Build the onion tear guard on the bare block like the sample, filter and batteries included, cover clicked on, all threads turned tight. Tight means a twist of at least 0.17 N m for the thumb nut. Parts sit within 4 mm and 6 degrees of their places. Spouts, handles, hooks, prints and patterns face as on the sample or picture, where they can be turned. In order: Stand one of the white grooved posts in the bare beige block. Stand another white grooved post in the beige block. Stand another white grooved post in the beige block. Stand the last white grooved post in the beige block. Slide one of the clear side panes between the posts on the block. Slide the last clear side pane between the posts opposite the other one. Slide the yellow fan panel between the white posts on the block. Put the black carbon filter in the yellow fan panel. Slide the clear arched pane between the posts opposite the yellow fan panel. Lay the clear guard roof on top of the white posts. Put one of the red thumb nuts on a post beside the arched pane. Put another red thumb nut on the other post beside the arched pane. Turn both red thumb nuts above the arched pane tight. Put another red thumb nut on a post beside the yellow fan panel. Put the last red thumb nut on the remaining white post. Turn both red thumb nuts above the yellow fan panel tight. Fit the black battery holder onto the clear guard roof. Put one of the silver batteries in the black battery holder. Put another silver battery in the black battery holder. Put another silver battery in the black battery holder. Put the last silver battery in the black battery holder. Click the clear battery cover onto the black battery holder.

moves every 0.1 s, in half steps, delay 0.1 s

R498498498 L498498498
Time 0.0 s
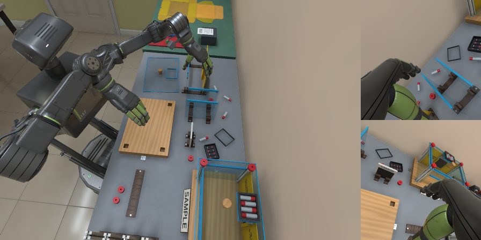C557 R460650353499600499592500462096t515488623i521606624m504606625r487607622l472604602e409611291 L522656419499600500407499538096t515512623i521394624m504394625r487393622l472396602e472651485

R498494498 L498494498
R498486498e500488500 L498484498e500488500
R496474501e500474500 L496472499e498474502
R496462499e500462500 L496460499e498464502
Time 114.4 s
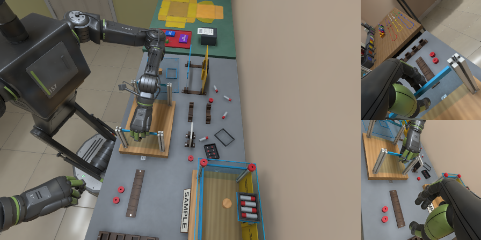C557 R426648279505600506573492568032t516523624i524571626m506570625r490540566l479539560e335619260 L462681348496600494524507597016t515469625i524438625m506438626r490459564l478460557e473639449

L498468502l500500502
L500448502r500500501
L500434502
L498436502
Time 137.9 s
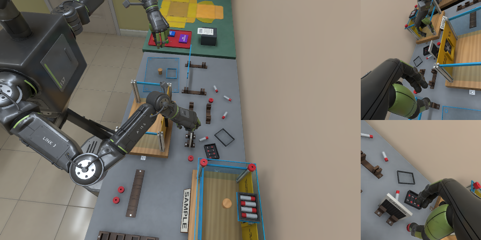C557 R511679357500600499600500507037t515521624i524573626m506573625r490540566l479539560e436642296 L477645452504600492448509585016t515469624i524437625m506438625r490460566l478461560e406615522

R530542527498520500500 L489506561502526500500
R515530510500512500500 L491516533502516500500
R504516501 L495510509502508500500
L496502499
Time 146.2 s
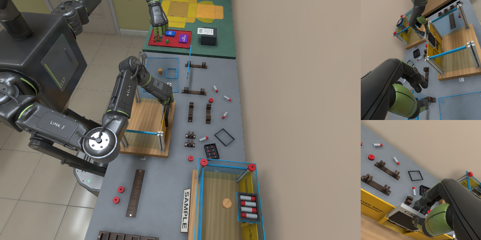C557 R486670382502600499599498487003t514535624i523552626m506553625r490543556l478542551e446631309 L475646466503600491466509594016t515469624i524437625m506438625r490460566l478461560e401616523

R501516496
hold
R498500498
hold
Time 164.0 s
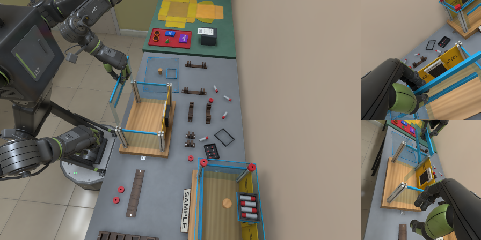C557 R429648317503600508549492587025t515527624i524566625m506567625r490540566l479539560e348617271 L445640386501600501400501506000t514460624i523448625m505447625r490457556l478458551e430594464

hold
hold
hold
L498498502
L498500502
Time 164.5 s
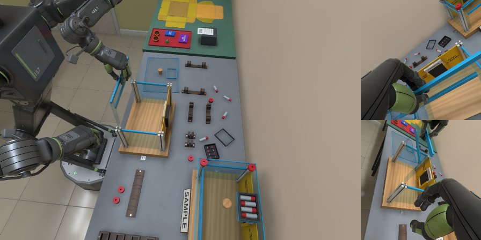C557 R429648317503600508549492587025t515527624i524566625m506567625r490540566l479539560e348618271 L445640386501600501400501505000t514460624i523448625m505447625r490457556l478458551e430594464

L498502502
L496504501
L496506501500498498500
L498506502
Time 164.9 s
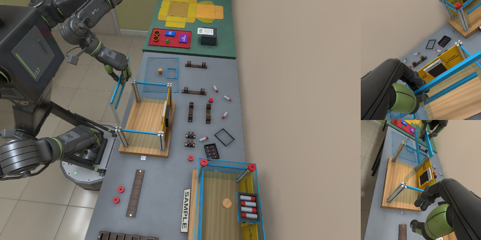C557 R429648317503600508549492587025t515527624i524566625m506567625r490540566l479539560e348618271 L445641386501600501400501505000t514460624i523448625m505447625r490457556l478458551e430595463

L498502502500500500500i498510496m500508495
L497500504
hold
hold
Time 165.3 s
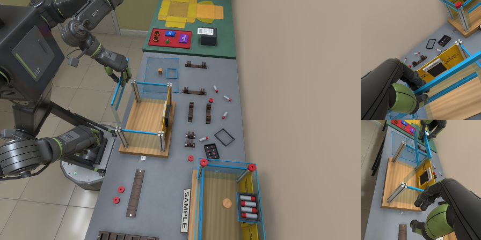C557 R429648317503600508549492587025t515527624i524566625m506567625r490540566l479539560e348618271 L445643386501600501400501505000t514460624i523448625m506447624r490457556l478458551e430596463

hold
L498516502
L496538501500500498500
L495558503
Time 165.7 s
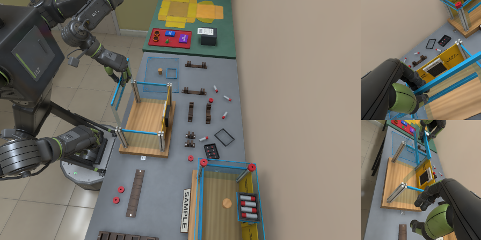C557 R429648317503600508549492587025t515527624i524566625m506567625r490540566l479539560e348618271 L445644386501600501400501505000t514460624i523448625m506447624r490457556l478458551e430596463

L495566503498500498500
L493570503499500496500e507534493
L493568503499502496500e505530493
L493566503
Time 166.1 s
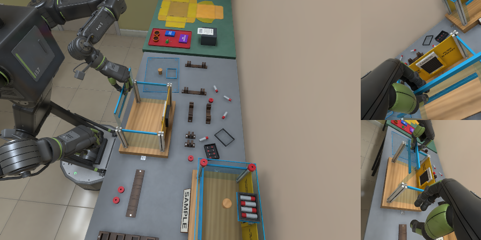C557 R429648317503600508549492587025t515527624i524566625m506567625r490540566l479539560e348617271 L445658386503600501400503504000t514460624i523448625m506447624r490457556l478458551e432604462

L493568503498500498500
L493566503
L495562503498500498500
L495546503
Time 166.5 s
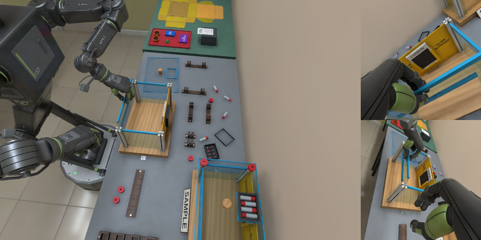C557 R429648317503600508549492587025t515527624i524566625m506567625r490540566l479539560e348617271 L444673386505600500400505505000t514460624i523448625m506447624r490457556l478458551e433612461

L495530503
L497518504500500498500
L498512502e501502494
L498506502
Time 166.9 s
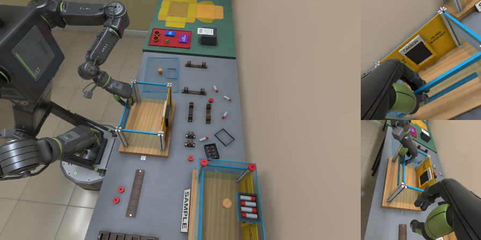C557 R429648317503600508549492587025t515527624i524566625m506567625r490540566l479539560e348617271 L444681386506600500400506505000t514460624i523448625m506447624r490457556l478458551e433617461

hold
hold
hold
L500502502t501490497i499505498m500504498
Lt501500500i500501500m500501500
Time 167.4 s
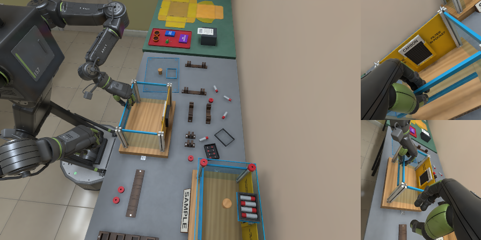C557 R429648317503600508549492587025t515527624i524566625m506567625r490540566l479539560e348618271 L444682386507600500400507505000t514460624i523448625m506447624r490457556l478458551e433617460

L498500502t500502500i500498500m500498500
Lt500504500i500496500m500496500
L497498504t500507500i501488501m500492500r500501502l500501501
L497496504t501507500i500491500m500493501r500503503l500500503
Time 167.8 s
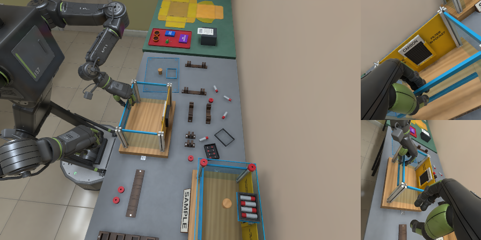C557 R429648317503600508549492587025t515527624i524566625m506567625r490540566l479539560e348618271 L444682386506600500400506505003t514463624i523446625m506445624r490457556l478458551e433617460

Lt501504500r500501505l500501503
L498496502i500499499r500501503l501502506
Lr500500502
Lr500500502l500500503
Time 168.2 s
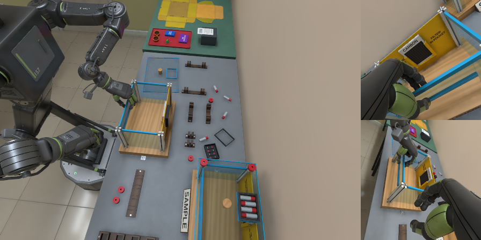C557 R429648317503600508549492587025t515527624i524566625m506567625r490540566l479539560e348618271 L444682386506600500400506505016t515469624i523437625m506438625r490459560l478459554e433617460

L500494502t500506500i500494500m501493500r500500502l500500502
L500474502t500518500i500482500m501481500r500500502
L497452504t500520500i500480500m500480500r500500502
L497440504m500486500r500500502
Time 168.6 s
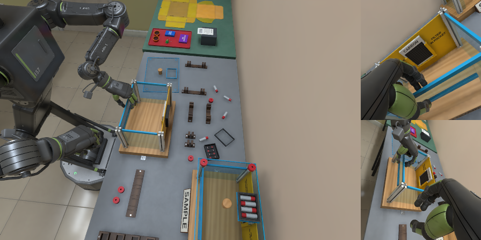C557 R429648317503600508549492587025t515527624i524566625m506567625r490540566l479539560e348618271 L444681386506600500400506505024t515472624i524434625m506434625r490459563l478461559e433616461

L500440510500504500500i500495500r500500502e497462516
L508450536500510500500e494464548
L518464566500514500500r500501501e489476583
L524484591500518502500e479492616
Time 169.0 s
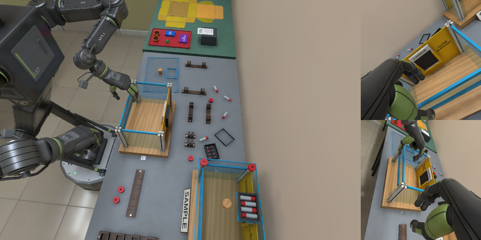C557 R429648316503600508549492587025t515527624i524566625m506567625r490540566l479539560e348617271 L445668389506600500401506509059t515490624i524417625m506416625r490459565l478461559e432608466

L528494604500522502500e466498626
L529500608502524502500e453500628
L530504606502524502500e444510625
L530506604500522500500e433510615
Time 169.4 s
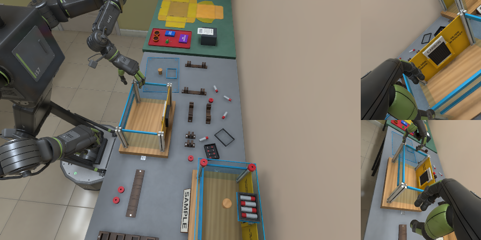C557 R429648317503600508549492587025t515527624i524566625m506567625r490540566l479539560e348618271 L451666410505600499403505524059t515490624i524417625m506416625r490460566l478461559e425607492

Re500500500 L530510606500522500500
L528510606502524502500
L532504606502524500500
L531510608502522500500
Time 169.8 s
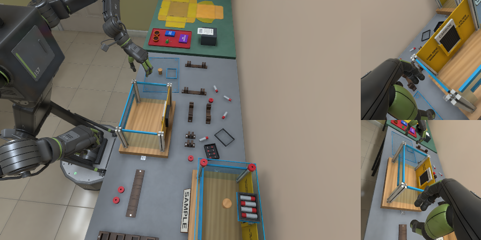C557 R429648317503600508549492587025t515527624i524566625m506567625r490540566l479539560e348617271 L456668429504600499408504538059t515490624i524417625m506416625r490460566l478461559e410609515

L529508608500522500500
L530508606500524502500
L530510604502524502500
L530518602502526500500
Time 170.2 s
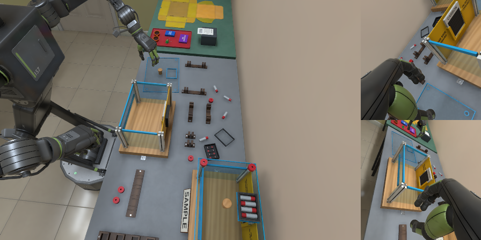C557 R429648317503600508549492587025t515527624i524566625m506567625r490540566l479539560e348617271 L464670455502600498416503555059t515490624i524417625m506416625r490460566l478461559e395612528

L527528599502526500500
L524546591502528500500
L522562578502530500500
L517582559502528500500
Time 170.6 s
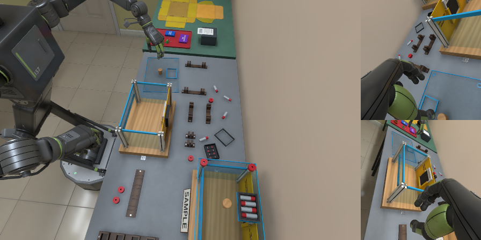C557 R429648317503600508549492587025t515527624i524566625m506567625r490540566l479539560e348617271 L470677476501600499428502569059t515490624i524417625m506416625r490460566l478461559e389616531

L511592542502526500500e529526484
L506594523502524500500
L502586511502520500500
L498566502502514500500
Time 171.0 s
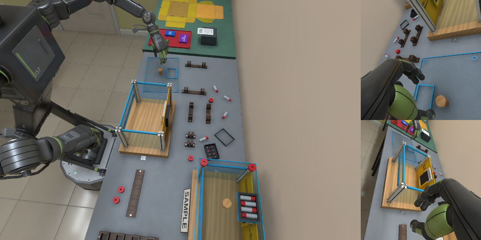C557 R429648317503600507549492587025t515527624i524566625m506567625r490540566l479539560e348618271 L473696486500600499443501582059t515490624i524417625m506416625r490460566l478461559e394622528

L496542499500508498500
L498518500500504498500
hold
L498498500
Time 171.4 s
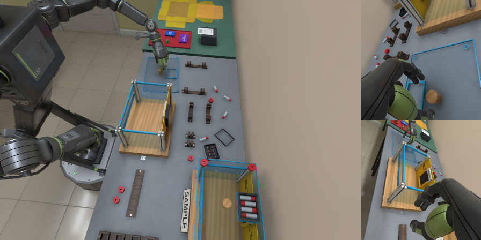C557 R429648317503600508549492587025t515527624i524566625m506567625r490540566l479539560e348618271 L473706486500600500449500586059t515490624i524417625m506416625r490460566l478461559e397627525

hold
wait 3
L498496498
hold
hold
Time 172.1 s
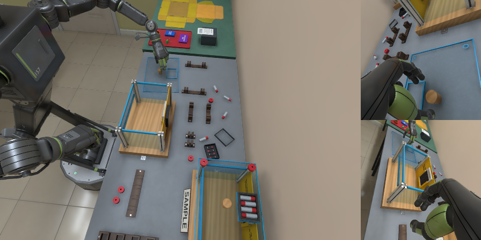C557 R429648317503600508549492587025t515527624i524566625m506567625r490540566l479539560e348618271 L473706486500600500449500586059t515490624i524417625m506416625r490460566l478461559e397627525

hold
L498510500t500494500i500505500m500505500
L498522500
L498532500t500494500i500505500m500505500
L498536500t500496500i500505500m500505500
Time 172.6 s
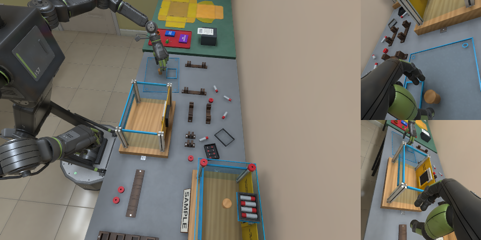C557 R429648317503600508549492587025t515527624i524566625m506567625r490540566l479539560e348618271 L473709486500600500449500586051t515486624i524420625m506420625r490460566l478461559e398628525

L498532500t500496500i500505500m500505500
L498524502t500496500i500505500m500505500
L498516502i500505500m500505500
L500508500t500496500i500505500m500505500
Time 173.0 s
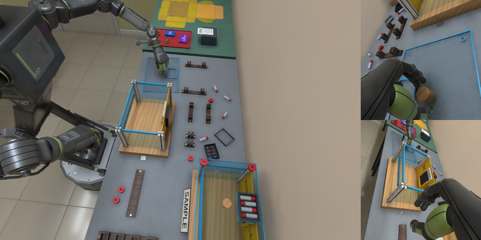C557 R429648317503600508549492587025t515527624i524566625m506567625r490540566l479539560e348618271 L473715486500600500449500586042t515482624i524426625m506425625r490460566l478461559e399632523

L500502500i500505500m500505500
Lt500496500i500505500m500505500
L498498500t500496500i500505500m500505500
Lt500496500i500505500m500505500
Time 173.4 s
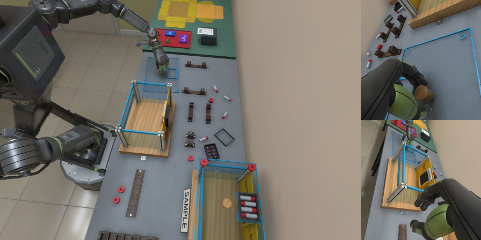C557 R429648317503600508549492587025t515527624i524566625m506567625r490540566l479539560e348618271 L473717486500600500449500586030t515478624i524433625m506432625r490460566l478461559e400633523

Lt500496500i500505500m500505500
Lt500496500i500505500m500505500
L498498500t500496500i500505500m500505500
Lt500499500i500501500m500501500
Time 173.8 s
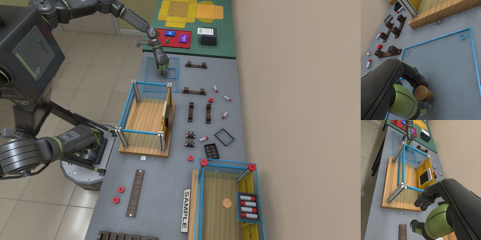C557 R429648317503600508549492587025t515527624i524566625m506567625r490540566l479539560e348618271 L473717486500600500449500586021t515473624i524438626m506438625r490460566l478461559e400633523

Lt500493498i499504498m500503498r500500499
Lt501486496i499506497m500505497r500500497l501500497
Lt501482495i498509497m499507496
Lt501484496m499507497r500500497
Li498509497m500508497r500500497l501499498
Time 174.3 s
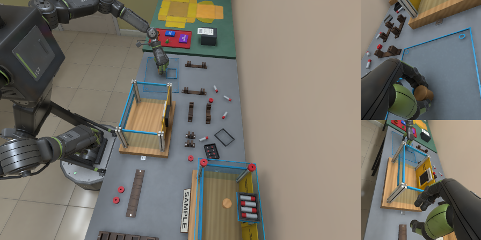C557 R429648317503600508549492587025t515527624i524566625m506567625r490540566l479539560e348618271 L473717486500600500449500586016t515471624i524439625m506440625r490460563l479461557e400633523

L498492500l501499498
L498482500t502484495m500508497r500500497l500499498e504486501
L500464500
L500444500r500499497l500500498
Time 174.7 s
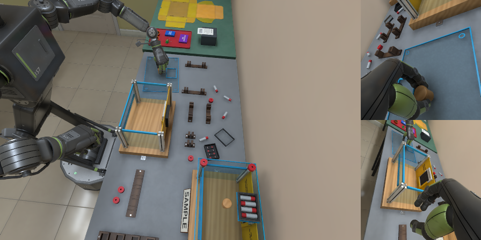C557 R429647317503600508549492587025t515527624i524566625m506567625r490540566l479539560e348618271 L473715486500600500449500586016t515471624i523439625m506440625r490460560l479460554e399632523

L498420500500502500500
L498402500i499510497l500499498
L498392498
L497388495500502500500r499499499e488460512
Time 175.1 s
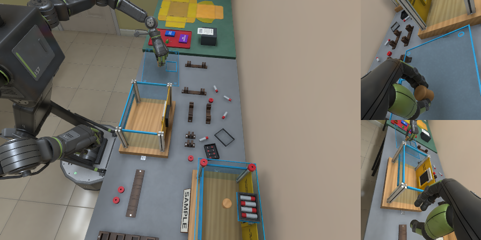C557 R429648317503600508549492587025t515527624i524566625m506567625r490540566l479539560e348617271 L473699486500600500449500586016t515470624i524439625m506439626r491459557l479459552e396625526

L498388488e491460509
Re502502500 L496392477500502500500e495464503
L494400461500502500500t502485496r500498499l500499499e502470498
L493408444500504500500e509470493
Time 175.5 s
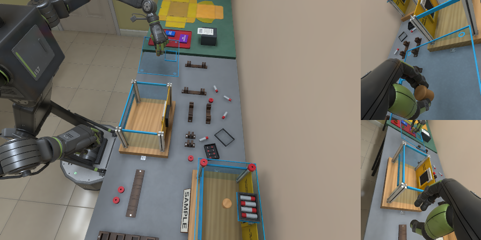C557 R429648317503600508549492587025t515527624i524566625m506567625r490540566l479539560e348617271 L472676482500600500451500587016t515470624i524439625m506439626r490458557l478459552e393617528

L492422426
L490438413500502500500
L487456405500502500500
L488468397500504500500
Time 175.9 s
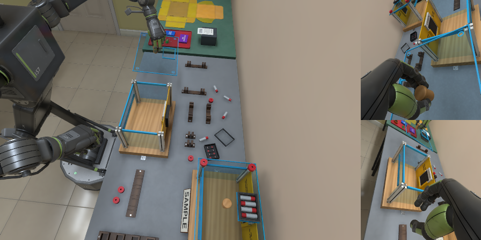C557 R429648317503600508549492587025t515527624i524566625m506567625r490540566l479539560e348618271 L471661466500600500452500588016t516470624i524439625m506440626r490457556l478458551e397611526

L487478393
L487484391498502498500e545478461
L487486391498502498500e548474453
L487486393e549474447
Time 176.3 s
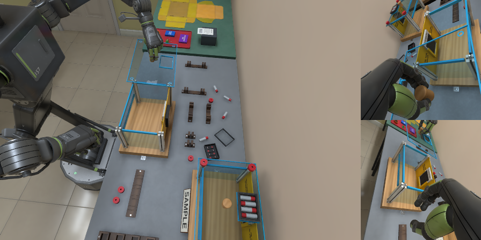C557 R429648317503600508549492587025t515527624i524566625m506567625r490540566l479539560e348618271 L469658442500600500454500589016t516470624i524439625m506440626r490457556l478458551e405608519

L485486392500502500500
L487486393
L487488393498502500500
L487488393498502498500e545480424
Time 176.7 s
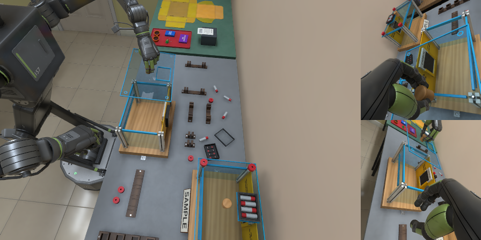C557 R429648317503600508549492587025t515527624i524566625m506567625r490540566l479539560e348618271 L467656419500600501455499589016t516470624i524439625m506440626r490457556l478458551e416603507

L487492395498502498500e542478418
L486494398500502500500e535482419
L488500409500502500500e531494422
L490506421e523498431
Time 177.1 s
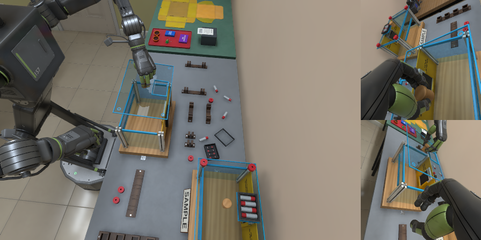C557 R429648317503600508549492587025t515527624i524566625m506567625r490540566l479539560e348617271 L464655396499600501457499590016t516470624i524439625m506440626r490457556l478458551e425599490

L493510444498502498500e516500448
L494512465
L495508483
L497506495
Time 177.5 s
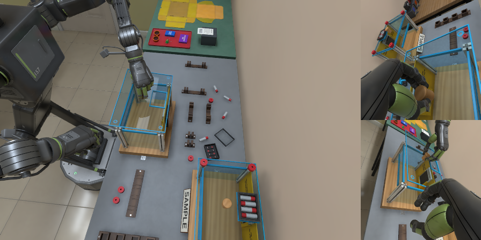C557 R429648317503600508549492587025t515527624i524566625m506567625r490540566l479539560e348617271 L463658385500600500458500591016t516470624i524439625m506440626r490457556l478458551e429599478

L498500500
hold
hold
hold
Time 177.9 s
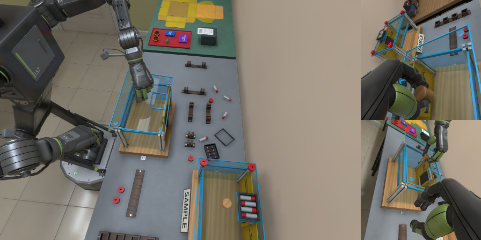C557 R429648317503600508549492587025t515527624i524566625m506567625r490540566l479539560e348617271 L463659384500600500458500591016t516470624i524439625m506440626r490457556l478458551e429599477

hold
hold
L497494506
hold
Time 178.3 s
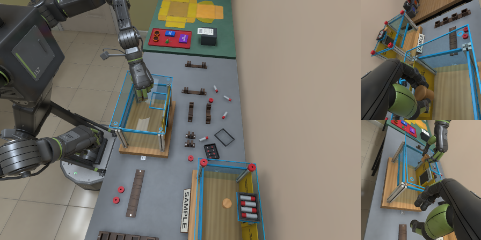C557 R429648317503600508549492587025t515527624i524566625m506567625r490540566l479539560e348617271 L463659384500600500458500591016t516470624i524439625m506440626r490457556l478458551e429599477

hold
hold
L498498502500500498500
L498502502501500496500
